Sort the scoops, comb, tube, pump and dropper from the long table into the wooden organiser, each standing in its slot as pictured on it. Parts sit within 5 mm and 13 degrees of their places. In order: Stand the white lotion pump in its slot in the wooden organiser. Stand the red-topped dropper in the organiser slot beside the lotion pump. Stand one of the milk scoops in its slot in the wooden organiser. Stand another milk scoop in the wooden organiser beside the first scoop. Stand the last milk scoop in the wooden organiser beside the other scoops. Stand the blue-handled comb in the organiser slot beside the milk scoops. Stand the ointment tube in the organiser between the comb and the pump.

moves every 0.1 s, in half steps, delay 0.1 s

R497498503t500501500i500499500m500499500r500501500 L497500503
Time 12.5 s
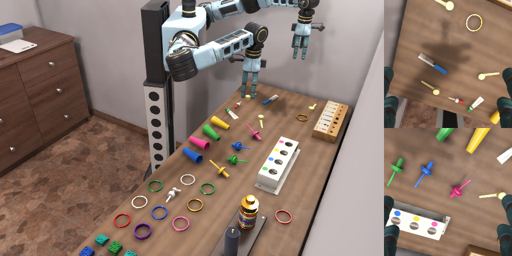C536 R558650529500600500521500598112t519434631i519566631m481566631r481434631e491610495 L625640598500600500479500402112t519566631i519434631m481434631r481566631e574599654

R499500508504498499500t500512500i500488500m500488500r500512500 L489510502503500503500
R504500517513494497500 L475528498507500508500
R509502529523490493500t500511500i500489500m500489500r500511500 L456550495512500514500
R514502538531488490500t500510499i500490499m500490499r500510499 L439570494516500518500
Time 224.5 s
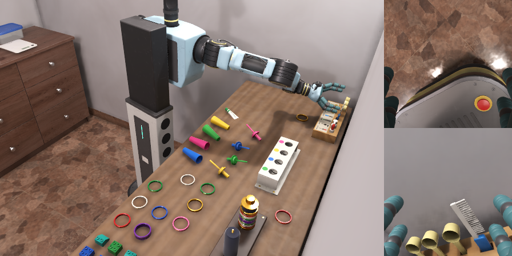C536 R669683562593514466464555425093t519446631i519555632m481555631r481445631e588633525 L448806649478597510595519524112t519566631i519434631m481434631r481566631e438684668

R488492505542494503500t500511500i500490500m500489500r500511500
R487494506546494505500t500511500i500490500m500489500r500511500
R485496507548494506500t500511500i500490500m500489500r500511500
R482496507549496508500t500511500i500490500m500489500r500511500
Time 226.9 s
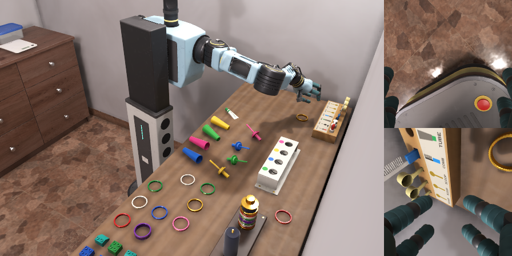C536 R644687573570568521433553553032t519476631i519524631m481524631r481476631e568626499 L448806649478597510595519524112t519566631i519434631m481434631r481566631e438684668

R454502514538516528500
R452504512536516530500
R452504512536518530500
R452504512535518531500
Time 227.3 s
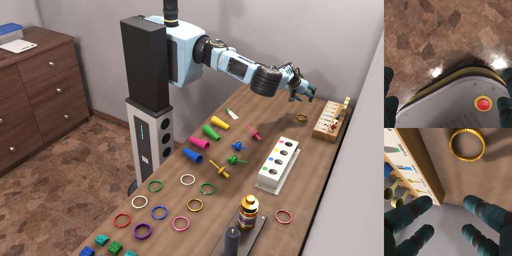C536 R637688575561573531432529567032t519476631i519524631m481524631r481476631e565626496 L448806649478597510595519524112t519566631i519434631m481434631r481566631e438684668

R451502513533518532500e478506487
R449502515533518532500
R448504513532518534500
R448504513532518534500
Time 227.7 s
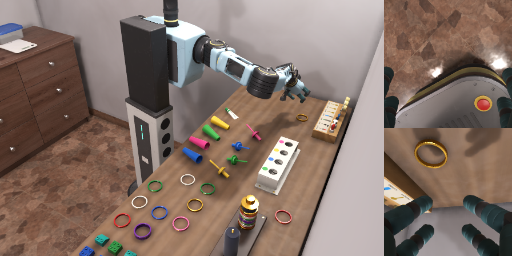C536 R630689577552576538436506577032t519476631i519524631m481524631r481476631e561627494 L448806649478597510595519524112t519566631i519434631m481434631r481566631e438684668

R447502512530518535500
R447502512528518536500
R447502512527518537500
R445502510525520539500e479510491
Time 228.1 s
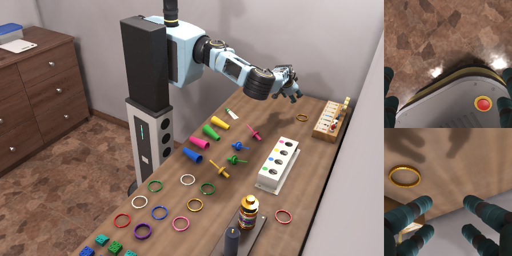C536 R620689579540579547448478582032t519476631i519524631m481524631r481476631e558627492 L448806649478597510595519524112t519566631i519434631m481434631r481566631e438684668

R445502510524520540500e481506490
R444502511524520540500e479510491
R444504511524518540500
R443504510522518541500
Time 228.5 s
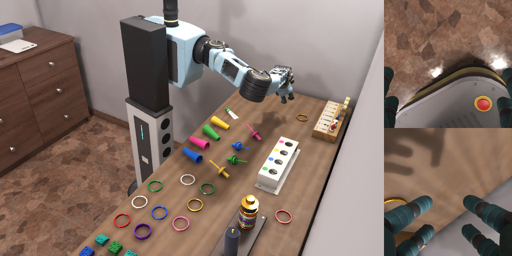C536 R611690581528579554465457583032t519476631i519524631m481524631r481476631e555627490 L448806649478597510595519524112t519566631i519434631m481434631r481566631e438684669

R441504508520518541500
R441502508518520542500
R443502507517520544500
R443504507515518545500
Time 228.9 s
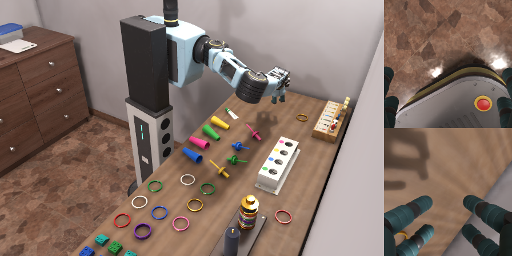C536 R602691583516578560486441580032t519476631i519524631m481524631r481476631e551628489 L448806649478597510595519524112t519566631i519434631m481434631r481566631e438684668

R441504506515518545500
R441504506512518545500
R441504506512518545500e482510494
R440504504509516545500
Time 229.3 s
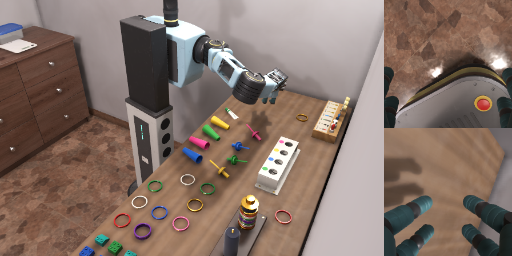C536 R592692584503576565510435575032t519476631i519524631m481524631r481476631e549628488 L448806649478597510595519524112t519566631i519434631m481434631r481566631e438684668

R440504504508516546500
R440504504508516546500
R442506503506516547500
R442508500505516549500
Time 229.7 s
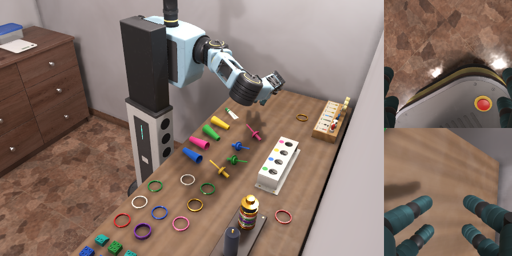C536 R582692584490572569534437570032t519476631i519524631m481524631r481476631e546629487 L448806649478597510595519524112t519566631i519434631m481434631r481566631e438684669

R441510498502514548500
R441510498502514548500
R441510498499512548500
R441512498499512548500
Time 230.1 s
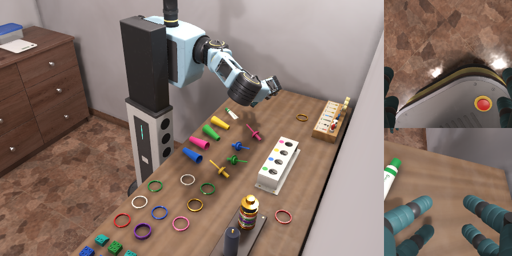C536 R573694584478566571556449565032t519476631i519524631m481524631r481476631e545629487 L448806649478597510595519524112t519566631i519434631m481434631r481566631e438684669

R441514496496512548500
R442516494495512549500
R442518494494510548500
R444520493492508549500e511508504
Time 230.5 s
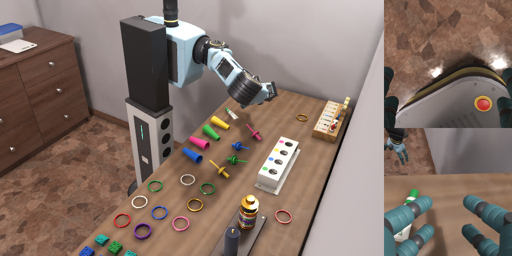C536 R563696583465560572572468562032t519476631i519524631m481524631r481476631e545628487 L448806649478597510595519524112t519566631i519434631m481434631r481566631e438684669

R445522492492508546500e512508505
R451522492491506542500
R457520492492506536500
R466516495492504528500
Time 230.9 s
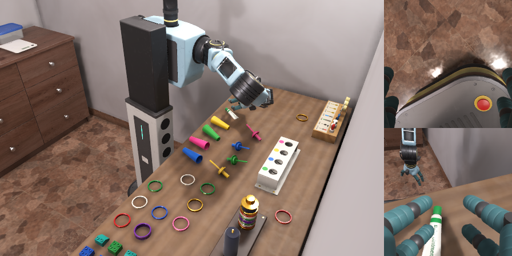C536 R554700582454553571580490559032t519476631i519524631m481524631r481476631e547629487 L448806649478597510595519524112t519566631i519434631m481434631r481566631e438684668

R478510495494502518500
hold
hold
hold
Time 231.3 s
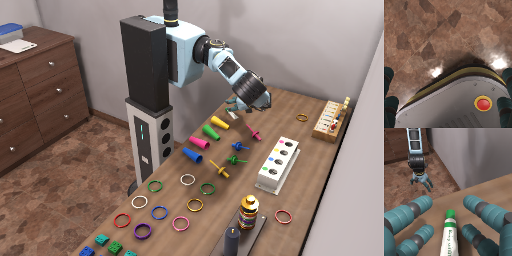C536 R551701581450550570581500558032t519476631i519524631m481524631r481476631e549629488 L448806649478597510595519524112t519566631i519434631m481434631r481566631e438684668

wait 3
R498500501
hold
hold
R500516506502506499500
R499532508502510499500
R501546507500510500500
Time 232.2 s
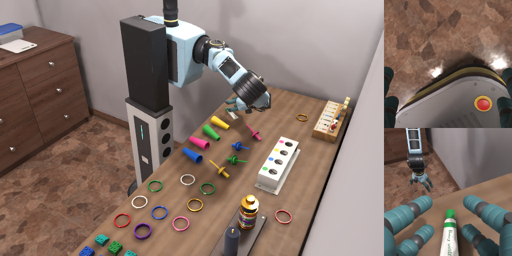C536 R551703582451550571582500557032t519476631i519524631m481524631r481476631e550629488 L448806649478597510595519524112t519566631i519434631m481434631r481566631e438684668

R500550503
R498542501499504498500
R497530500
R499516498
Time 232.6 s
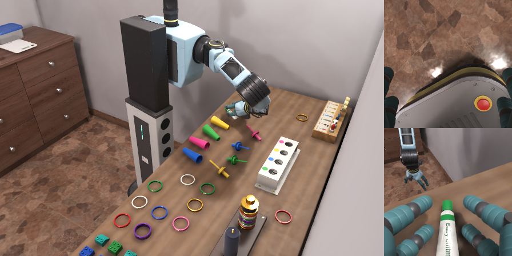C536 R551710583453549573584500554032t519476631i519524631m481524631r481476631e553632490 L448806649478597510595519524112t519566631i519434631m481434631r481566631e438684668

hold
hold
Rt500505500i500495500m500495500r500506500
R500502500t500510500r500510500
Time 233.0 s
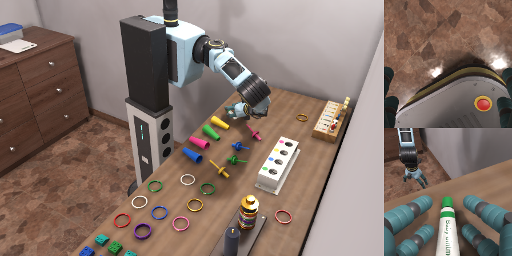C536 R551711583454550573584500554032t519476631i519524631m481524631r481476631e554633490 L448806649478597510595519524112t519566631i519434631m481434631r481566631e438684668

Rt500504500i500495500
Rt500504500i500494500m500495500r500506500
Rt500503500i500495500m500495500r500506499
Ri500496500m500495500r500506499
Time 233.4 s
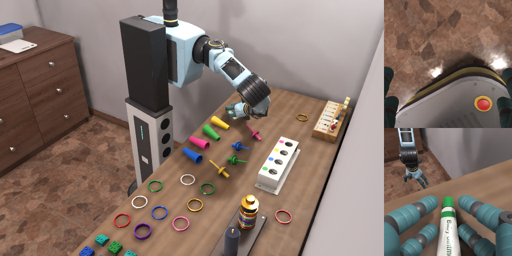C536 R551711582453550573584500554019t519483631i519518631m481518631r481480632e554633490 L448806649478597510595519524112t519566631i519434631m481434631r481566631e438684668

Ri500495499m500496499r500508498
Rt500505498i500492497m500492497r500513496
Ri500492497m500492497
R501498502m500492497
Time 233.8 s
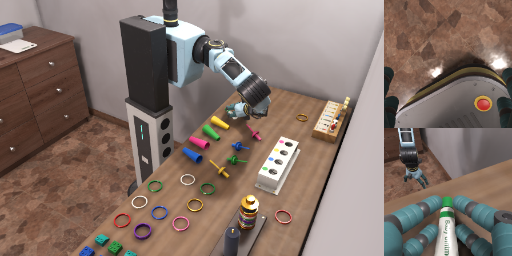C536 R551711582453550573584500554007t519488630i519511630m481515631r481482631e554633490 L448806649478597510595519524112t519566631i519434631m481434631r481566631e438684668

R501492502
R500480503r500511497
R498468501
R497458500t500496502i500507503m500499501r500503500
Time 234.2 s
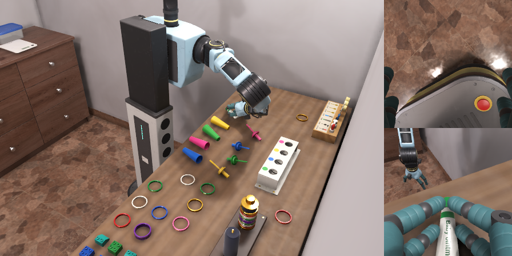C536 R551710583454550573584500554001t519490629i519507628m481515631r481483631e554632490 L448806649478597510595519524112t519566631i519434631m481434631r481566631e438684668

R496454498
R497456500r500504500
R497462500m500496500r500504499
Rm500496499r500505499
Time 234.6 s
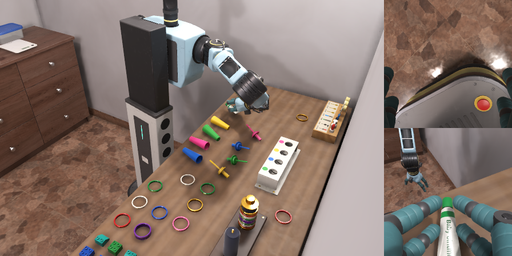C536 R551703583454550573584500554011t519486631i519513631m481517632r481483632e550629488 L448806649478597510595519524112t519566631i519434631m481434631r481566631e438684668

R499488498m500495498
Rm500494498r500505498
Rr500506498
R498498501m500494498
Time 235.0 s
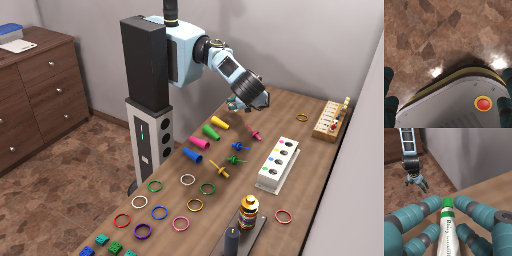C536 R551701582454550573584500554012t519486631i519514631m481517632r481484632e548628488 L448806649478597510595519524112t519566631i519434631m481434631r481566631e438684668

hold
R507492499499498498500m500493498r500507498
R520484496495498494500r500507497
R541478489487496488500m500492497
R565478484479494479500r500508497
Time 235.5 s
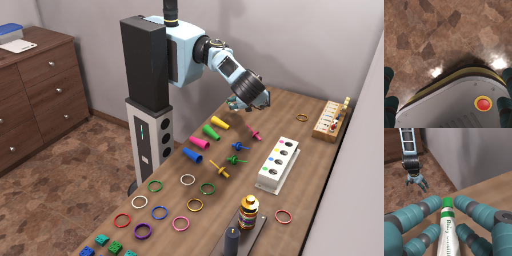C536 R552700582454551572584499554012t519486631i519514631m481516632r481484632e548627488 L448806649478597510595519524112t519566631i519434631m481434631r481566631e438684668

R585482477474492472500e515484505
R600486475470492468500m500492497e522490510
R606488473467492465500m500491497r500509497
R608490473464492465500
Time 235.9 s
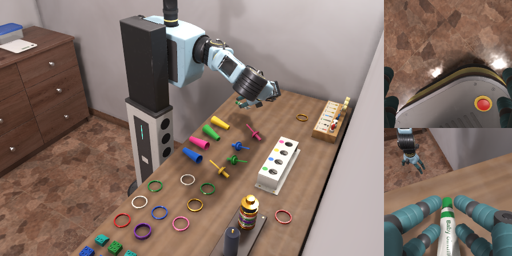C536 R565697579459566563581496558012t519486631i519514631m481516632r481484631e550625488 L448806649478597510595519524112t519566631i519434631m481434631r481566631e438684668

R608490473464492465500
R608490473464492465500m500490497r500510497
R610490471466492463500
R610488471466492463500m500490496
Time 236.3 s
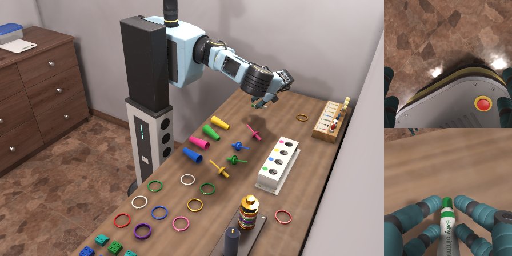C536 R583696574471584546577492563012t519486631i519514631m481516632r481484631e556623491 L448806649478597510595519524112t519566631i519434631m481434631r481566631e438684669

R607488471466490463500r500511496
R607490471464490465500
R607490471464490465500m500490496
R608492473466492463500m500489496r500512496
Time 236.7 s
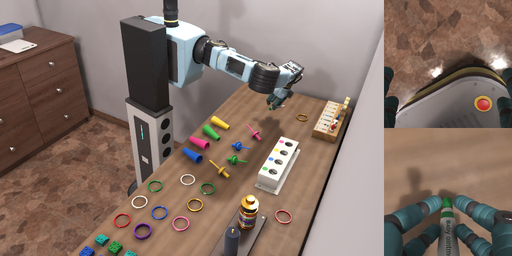C536 R601695569486595528572489569012t519486631i519514631m481515631r481484632e563622495 L448806649478597510595519524112t519566631i519434631m481434631r481566631e438684669

R607490471465492462500
R607490471465492462500
R607490471463490463500r500512495
R607492471463490463500m500488496r500513495
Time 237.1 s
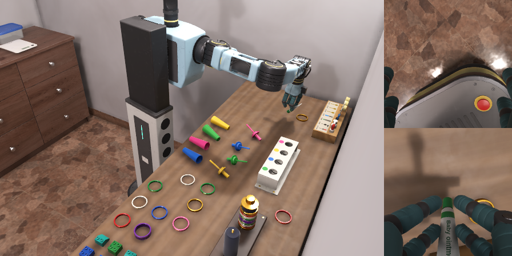C536 R620693564505599510566490575012t519486631i519514631m481515631r481484632e570623500 L448806649478597510595519524112t519566631i519434631m481434631r481566631e438684669

R607492471464490465500
R606492470466490463500
R604492471466490463500r500513495
R604494471466490463500m500487495
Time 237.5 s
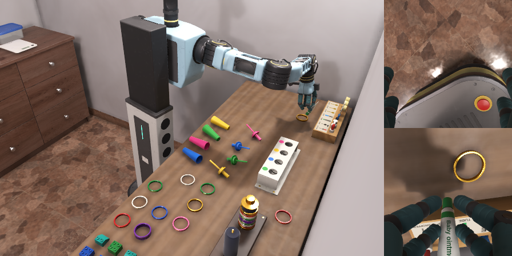C536 R638692559524597491560492580012t519486631i519514631m481516631r481485631e576625506 L448806649478597510595519524112t519566631i519434631m481434631r481566631e438684669

R597494472467492465500r500514495
R588498474470492468500
R570504480475494474500
R544514486483494483500m500486495
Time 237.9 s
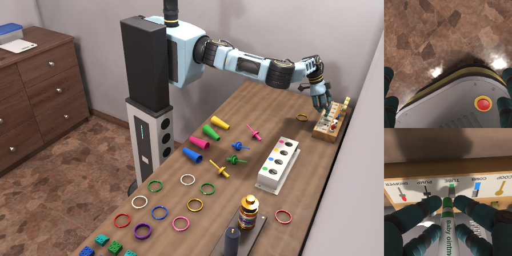C536 R655691555542588477555496584012t519486631i519514631m481516631r481485631e581627512 L448806649478597510595519524112t519566631i519434631m481434631r481566631e438684669

R522516492
R507512496r500514494
R502506499497500497500
Rr500515494
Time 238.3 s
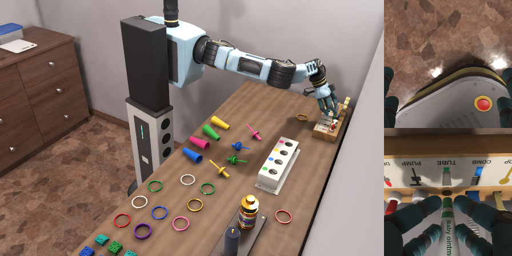C536 R661693553549582471553498585012t519486631i519514631m481515631r481485631e583629515 L448806649478597510595519524112t519566631i519434631m481434631r481566631e438684669

Rm500485494
R497498500
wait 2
R497496500m500484494r500515494
hold
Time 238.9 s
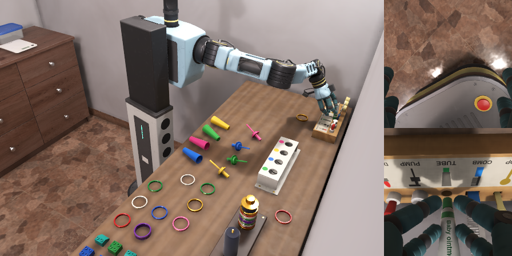C536 R662694553549582471553498585012t519486631i519514631m481515631r481485631e583629515 L448806649478597510595519524112t519566631i519434631m481434631r481566631e438684669

R496496498
Rr500516494
hold
Rm500484493
hold
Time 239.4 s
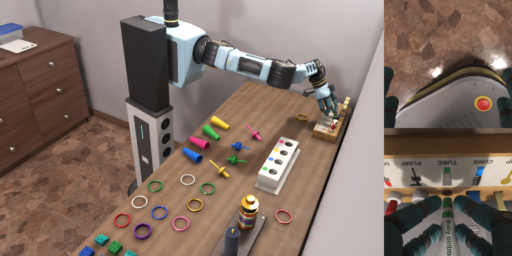C536 R661694553549582471553498585012t519486631i519514631m481515631r481485631e583629515 L448806649478597510595519524112t519566631i519434631m481434631r481566631e438684669

Rm500483493
R502504499502496499500r500516493
R503510495502494499500r500517493
R505514493500494500500
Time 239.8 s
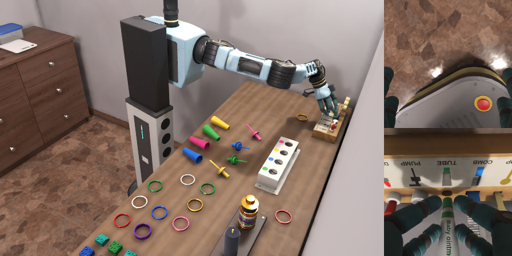C536 R662694553550582472552498585012t519486631i519514631m481515631r481485631e583629515 L448806649478597510595519524112t519566631i519434631m481434631r481566631e438684669

R502516496500496500500m500483493
R499516498
R497516500
R497510500
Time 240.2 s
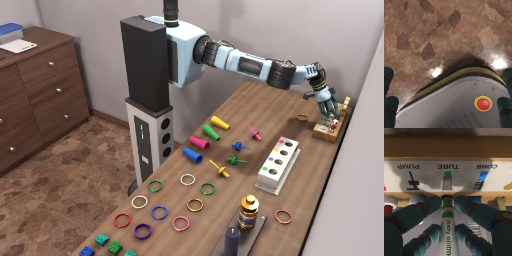C536 R662697552550582473550498586012t519486631i519514631m481515631r481485631e583629515 L448806649478597510595519524112t519566631i519434631m481434631r481566631e438684669

Rm500482493
Rr500518492
hold
hold
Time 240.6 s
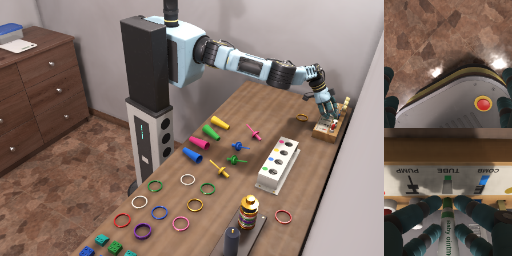C536 R662698552550582473550498587012t519486631i519514631m481515631r481485631e583630515 L448806649478597510595519524112t519566631i519434631m481434631r481566631e438684669

R499494498m500482492
R500492497
R502490496499500498500
R505494496r500518492
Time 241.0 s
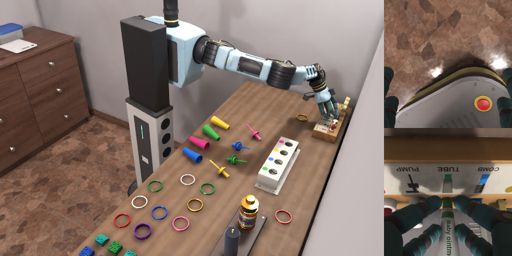C536 R663698552550582473550498587012t519486631i519514631m481515631r481485631e583630515 L448806649478597510595519524112t519566631i519434631m481434631r481566631e438684669

hold
R503500497499500498500
R500504497m500481492
R499506498r500519492
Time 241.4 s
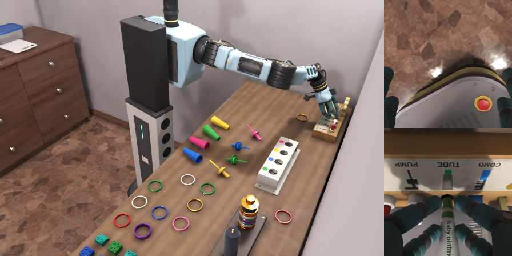C536 R664697551551581472550498587012t519486631i519514631m481515631r481485631e583630515 L448806649478597510595519524112t519566631i519434631m481434631r481566631e438684669

R497508500
R497508500
Rr500519491
Rm500481491
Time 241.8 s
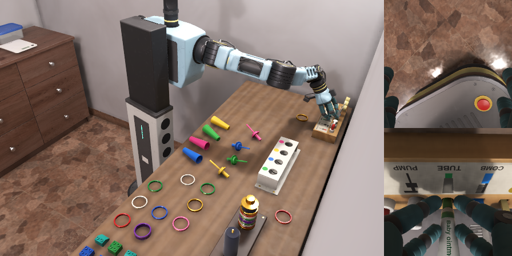C536 R664699551551581472550498586012t519486631i519514631m481515631r481485631e583630516 L448806649478597510595519524112t519566631i519434631m481434631r481566631e438684669

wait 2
R498502501
R497506503
R497508503m500480491
R498506501t500494500i500506500m500486493r500514493
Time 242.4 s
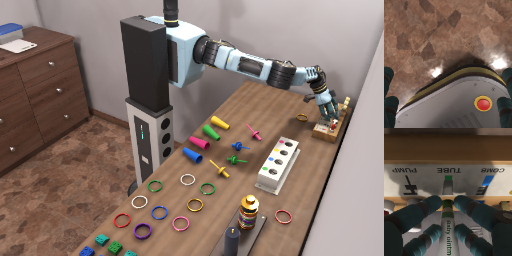C536 R664700551551581472550498587012t519486631i519514631m481515631r481485631e584630516 L448806649478597510595519524112t519566631i519434631m481434631r481566631e438684669

R497504500t500493500i500507500m500488493r500512493
Rm500489493r500511493
Rm500490494r500510494
Rm500491495r500509495
